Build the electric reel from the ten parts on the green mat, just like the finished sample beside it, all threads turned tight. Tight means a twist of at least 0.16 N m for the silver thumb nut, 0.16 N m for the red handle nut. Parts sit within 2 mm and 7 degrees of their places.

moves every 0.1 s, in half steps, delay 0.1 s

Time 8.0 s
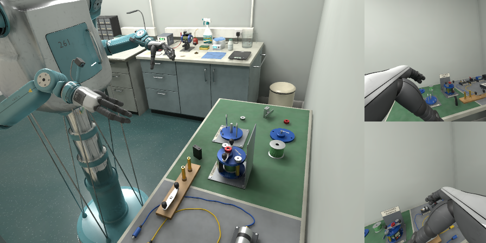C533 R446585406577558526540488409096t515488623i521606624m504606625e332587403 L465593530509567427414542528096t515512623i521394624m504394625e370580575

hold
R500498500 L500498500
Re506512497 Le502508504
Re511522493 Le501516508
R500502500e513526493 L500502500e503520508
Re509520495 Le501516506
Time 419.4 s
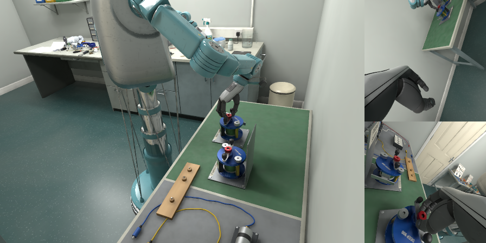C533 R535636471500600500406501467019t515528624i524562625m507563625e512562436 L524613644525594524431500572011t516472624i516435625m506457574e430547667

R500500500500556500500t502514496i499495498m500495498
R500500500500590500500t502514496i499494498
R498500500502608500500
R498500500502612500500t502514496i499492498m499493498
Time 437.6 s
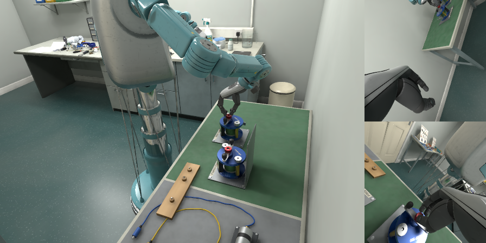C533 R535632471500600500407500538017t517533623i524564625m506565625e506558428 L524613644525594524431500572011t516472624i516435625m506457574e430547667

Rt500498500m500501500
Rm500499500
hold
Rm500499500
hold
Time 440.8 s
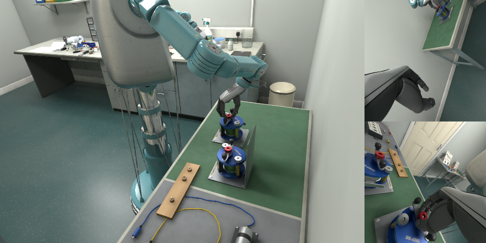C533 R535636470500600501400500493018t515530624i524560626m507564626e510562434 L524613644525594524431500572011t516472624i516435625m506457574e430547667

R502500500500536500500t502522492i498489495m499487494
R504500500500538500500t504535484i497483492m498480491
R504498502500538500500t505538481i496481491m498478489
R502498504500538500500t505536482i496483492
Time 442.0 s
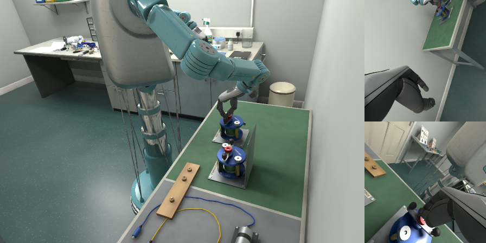C533 R533636470499600500407499537000t525553617i517557625m504557624e506560429 L524613644525594524431500572011t516472624i516435625m506457574e430547667

R516474500t490474507i505509500m502510501
R511476495t490474507i502510500m501511501
R502486496i502509501m501509501
Rm500504500
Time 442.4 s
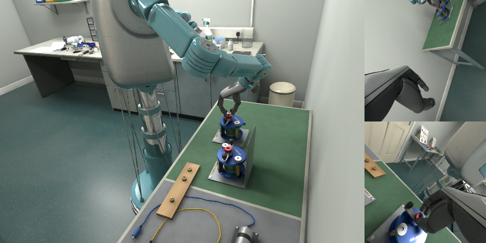C533 R535632470501600500407500538021t516530624i523566625m506566625e506558428 L524613644525594524431500572011t516472624i516435625m506457574e430547667

hold
Rm500499500
R500500500
hold
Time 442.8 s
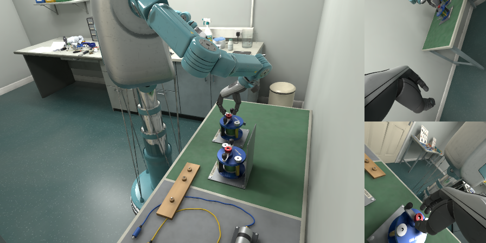C533 R535631470501600500407500538027t516526625i524568625m506569625e506558427 L524613644525594524431500572011t516472624i516435625m506457574e430547667

hold
R500508502
R500516504
R498520504
R498518502
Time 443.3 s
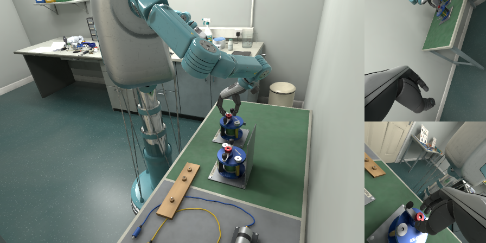C533 R535633471501600500407500538027t516526625i524568625m506568625e506559428 L524613644525594524431500572011t516472624i516435625m506457574e430547667

R500514502
R500510500
R500506500
hold
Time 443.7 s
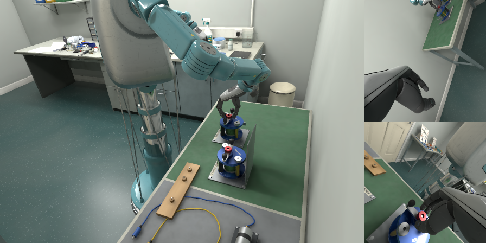C533 R535636471500600500407500538027t516526625i524568625m506568625e506561429 L524613644525594524431500572011t516472624i516435625m506457574e430547667

hold
hold
R502500500500484500500
R502500500500466500500
R500500500500444500500
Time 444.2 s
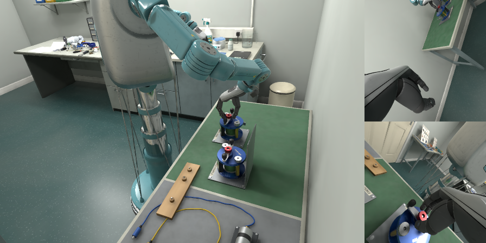C533 R535636471501600500406500534027t516526625i524568625m506568625e506561430 L524613644525594524431500572011t516472624i516435625m506457574e430547667

R500500500500430500500
R500500502500446500500
R500500500498474500500
hold
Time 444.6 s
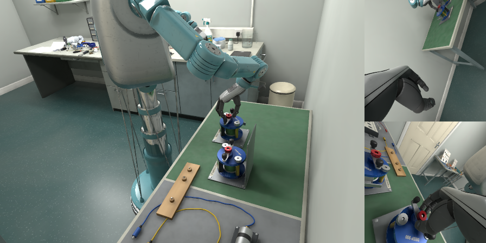C533 R535636471500600501400500493027t515526625i524568625m506568625e510563434 L524613644525594524431500572011t516472624i516435625m506457574e430547667

hold
hold
R500500498t500504500i500497500m500497500
R501500494t500506500i500495500m500495500
Rt500506500i500495500m500495500
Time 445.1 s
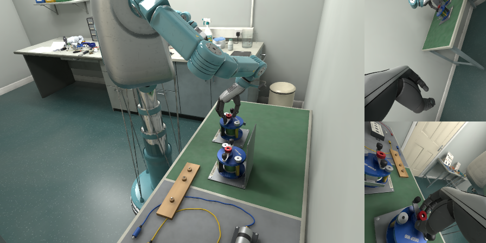C533 R535636471500600500401500490026t516527625i524567626m506567626e510563435 L524613644525594524431500572011t516472624i516435625m506457574e430547667

Rt500505500i500494500m500494500
R500500500500508500500t500500499i500494500m500499500
R500500500500516500500i500494500m500500499
R502500500500526500500t500509498i499497499m500494498
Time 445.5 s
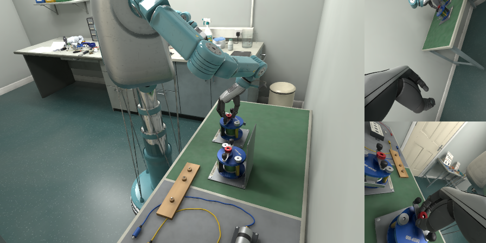C533 R535636470500600500400500492017t515530625i524560626m507564626e510563434 L524613644525594524431500572011t516472624i516435625m506457574e430547667

R504500500500536500500t502525492i498491496m499487495e495490487
R504500500500538500500t503533487i497487494m499483493
R502500502502536500500t504532486i497486493m499481491
R502498504502538500500t505534484i497485493m499478489
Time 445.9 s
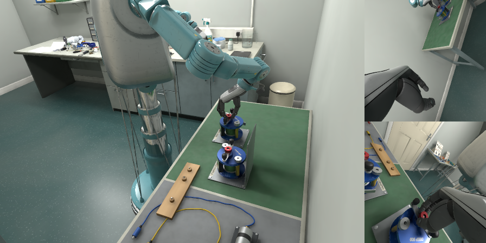C533 R535636470500600500401500515013t515533624i524558625m506564626e509561432 L524613644525594524431500572011t516472624i516435625m506457574e430547667

R502498504500536500500t505537481i497484493m498476488
R503498508502522498500m496475487
Ri497485494m497480490
Rt498520488i497483492m498481490
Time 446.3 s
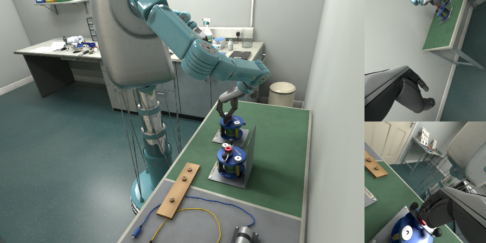C533 R533637469499600500407499536000t523551618i523556624m507559625e506560429 L524613643525594524431500572011t516472624i516435625m506457574e430547667

Rt498520488i497481492
R517496506m495482491
R517488506500502496500t495509495i496486494m495488494
R517478506t493489503i499499498m499499498
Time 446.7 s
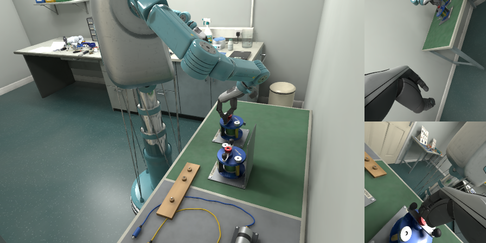C533 R533637469499600500407499537000t523553618i524558625m508558625e506560429 L524613644525594524431500572011t516472624i516435625m506457574e430547667

R517472506t492475507i500508500m502508501
R514476502t492472507i500509500m501509500
R502486498t497482504m500508500
Rm500504500
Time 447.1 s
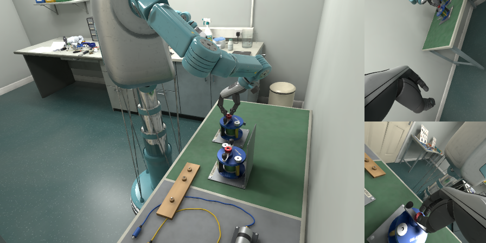C533 R535632470501600500407500538017t516533624i524564625m506565625e506558427 L524613644525594524431500572011t516472624i516435625m506457574e430547667

Rm500501500
Rm500499500
hold
hold
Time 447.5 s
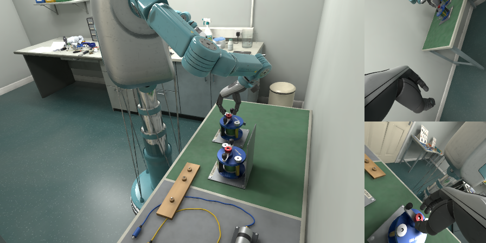C533 R535631470501600500407501538028t515525625i524568625m507569625e506557427 L524613644525594524431500572011t516472624i516435625m506457574e430547667

R500500500
hold
R500502502
R500508504
R498514504
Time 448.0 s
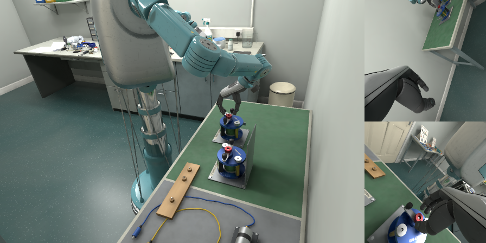C533 R535632470501600500407500538028t515525625i524568625m507568625e506558427 L524613644525594524431500572011t516472624i516435625m506457574e430547667

R500518502
R500518500
R500516500
R500512500
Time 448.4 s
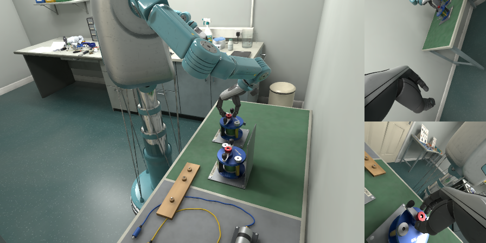C533 R535635471501600500407500538028t515525625i524568625m507568625e506559428 L524613644525594524431500572011t516472624i516435625m506457574e430547667

hold
hold
hold
R500500500500484500500
R500500500500466500500
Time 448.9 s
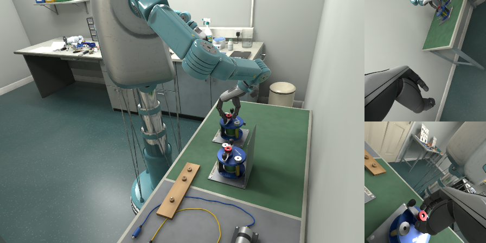C533 R535636471501600500407500538028t515525625i524568625m507568625e506560429 L524613644525594524431500572011t516472624i516435625m506457574e430547667

R500500502500442500500
R500500502500430500500
R500500500498448500500
R500500500498476500500
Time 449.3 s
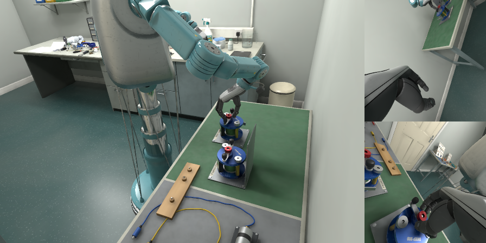C533 R535636471500600501400500501028t515525625i524568625m507568625e510562433 L524613644525594524431500572011t516472624i516435625m506457574e430547667

R500500500500492500500
hold
hold
R500500498t500504499i500498500m500498500
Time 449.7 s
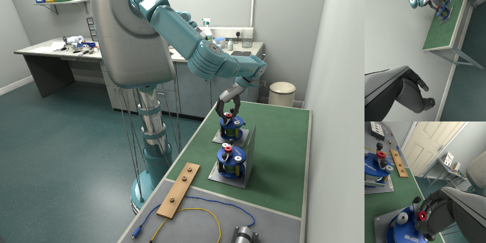C533 R535636471500600500401500489028t515525625i524568625m507568625e511563434 L524613644525594524431500572011t516472624i516435625m506457574e430547667

R501500494t500507499i500496500m500496500
Rt500506500i500496500m500496500
Ri500496500m500495500
R500500500500508500500t500498500i500496500m500498500
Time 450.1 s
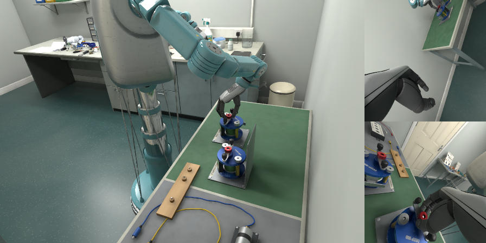C533 R535636470500600500401501490020t515530625i524564625m507565625e510562434 L524613644525594524431500572011t516472624i516435625m506457574e430547667

R500500500500516500500i500496500m500501500
R502500500500526500500i500496500
R502500500500536500500i500495500
R502500500500538500500t501508498i499497499m500495498
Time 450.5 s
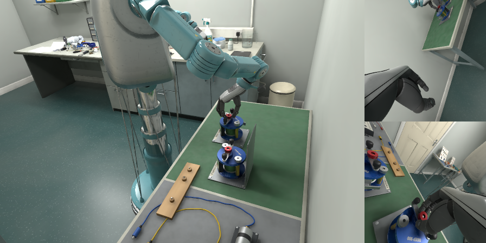C533 R535636470500600500400500504020t515528624i524560626m507566626e510562433 L524613644525594524431500572011t516472624i516435625m506457574e430547667

R502500500500536500500t502524492i497490496m499488495
R502500502500536500500t504536484i496484492m499481491
R502500502502536500500t505536482i496482491m499480490
R502498504502524500500i497482492m498479490
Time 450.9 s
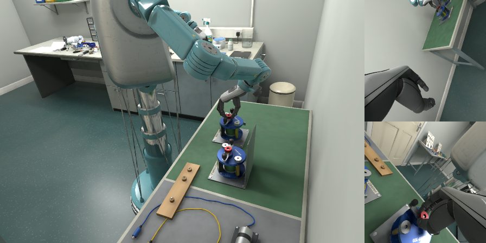C533 R535636469500600500405500531012t516534623i523557624m507565625e507561430 L524613644525594524431500572011t516472624i516435625m506457574e430547667

Rt501532484m497478490
Rt498519490m498482492
Ri497484494m501482492
Ri497484493m501483492
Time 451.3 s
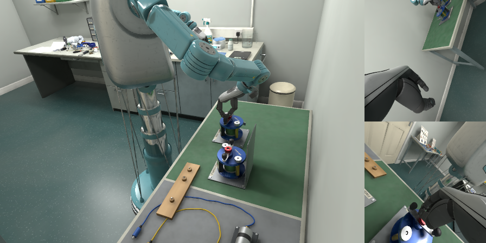C533 R533636469499600500407499537000t524550618i523556624m505560624e506560429 L524613644525594524431500572011t516472624i516435625m506457574e430547667

R513488506t495508496i499489496m500489495
R513480506t492490503i501502499m500500499
R513474506t491477506i500510500m501508501
R511474505t490474507i500510501m501508501
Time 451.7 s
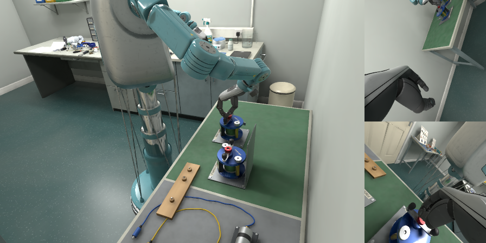C533 R534634470500600500407500538000t523548619i523558625m506561624e506560428 L524613644525594524431500572011t516472624i516435625m506457574e430547667

R502486500t495482504i501508501m501507501
Rt498493501m501502500
Rt500499500
R500500500
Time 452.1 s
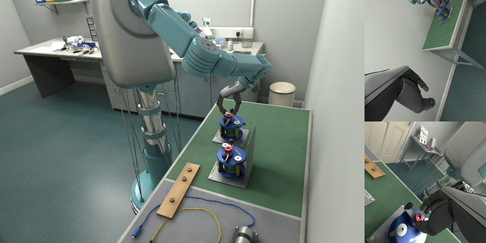C533 R535631470500600500407500538028t515525624i524567625m507568625e506558427 L524613644525594524431500572011t516472624i516435625m506457574e430547667

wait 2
R498508502
R498516504
R498520504
R500518502
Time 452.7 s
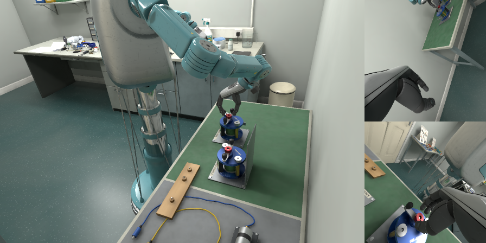C533 R535633470500600500407500538027t515526624i524568625m507568625e506559428 L524613644525594524431500572011t516472624i516435625m506457574e430547667

R500514500
R500510500
hold
hold
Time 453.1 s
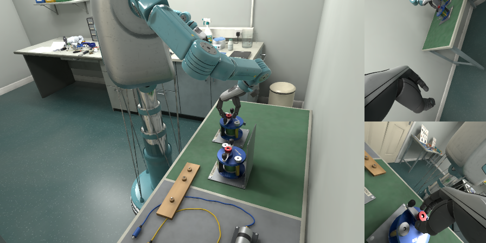C533 R535636471500600500407500538027t515526624i524568625m507568625e506561429 L524613644525594524431500572011t516472624i516435625m506457574e430547667

hold
R500500500500484500500
R500500500500466500500
R500500500500444500500
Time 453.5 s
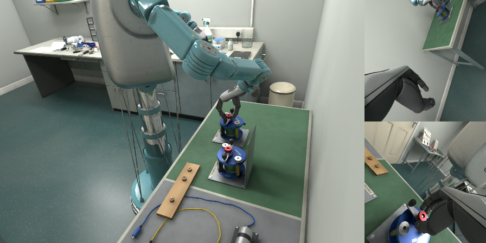C533 R535636471500600500405500530027t515526624i524568625m507568625e506561430 L524613644525594524431500572011t516472624i516435625m506457574e430547667

R502500500500430498500
R502500502500446498500
R500500500498474500500
hold
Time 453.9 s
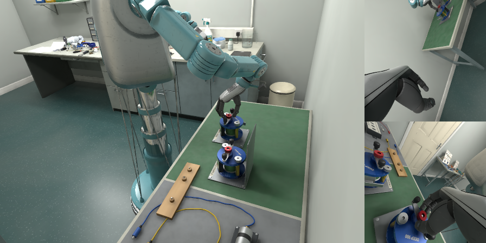C533 R535636471501600501400501491027t515526624i524568625m507568625e510563434 L524613644525594524431500572011t516472624i516435625m506457574e430547667

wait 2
R500500498t500506500i500495500m500495500
R501500494
Rt500505500i500495500m500495500
Rt500499500i500495500m500498500
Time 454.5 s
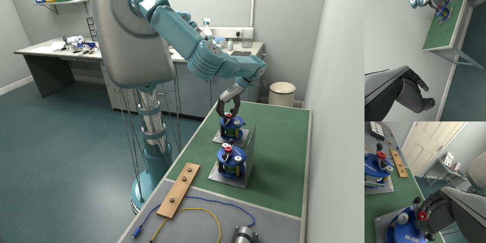C533 R535636470500600500401500490020t515529625i524564625m507565625e510563434 L524613644525594524431500572011t516472624i516435625m506457574e430547667

R500500500500508500500i500495500m500500499
R500500500500516500500i500495500
R502500500500526500500t500502500i500499500m500499500
R504500500500534500500t501514496i499495498m499493498
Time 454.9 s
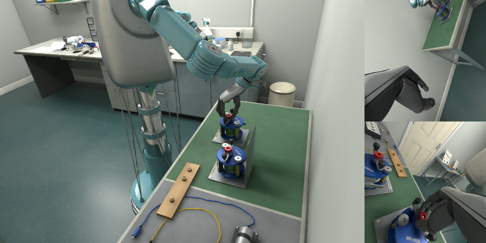C533 R535636470500600500400500495019t515528625i524559626m507565625e510563434 L524613644525594524431500572011t516472624i516435625m506457574e430547667

R504500500500538500500t502521493i498491496m499489496
R502500502502538500500t502521493i498490496m499488496
R502500502502538500500t503522491i497489495m500486494e490488483
R502498504500536500500t504526489i497488495m499484493
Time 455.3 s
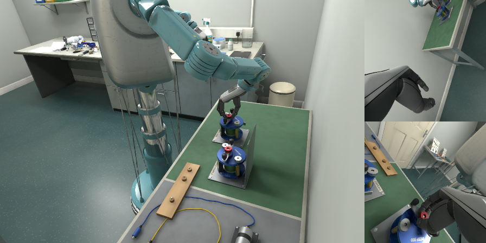C533 R535636470500600500402500521013t514533624i524558625m506564625e508562431 L524613644525594524431500572011t516472624i516435625m506457574e430547667

R502498504500522498500t505529487i497486494m499481491
R503498506502508498500t503531485i497486494m499479490
Rt499529485i497488495m499476488
R509498509t497522488i498489495m498481491
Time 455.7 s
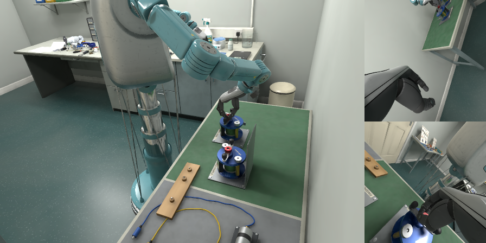C533 R534637469499600500407500537000t523546619i523552623m507563625e506560429 L524613643525594524431500572011t516472624i516435625m506457574e430547667

Rt498519489i498485493m498482491
R513490508t495510495i499491496m500488494
R513480506t492491504i499502500m501499499
R513472506t491477507i501510501m500507501
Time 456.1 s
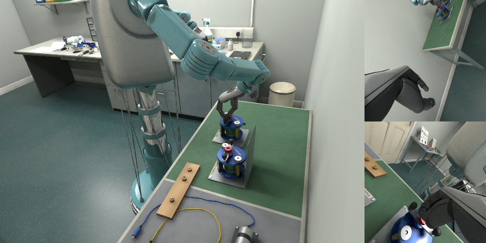C533 R533636469499600500407499537000t524550618i525556624m506560624e506560428 L524613644525594524431500572011t516472624i516435625m506457574e430547667

R511472505t490475507i500510501m500507501
R504484502t494480504m500507501
Rt498492501m500503500
Rt500498500
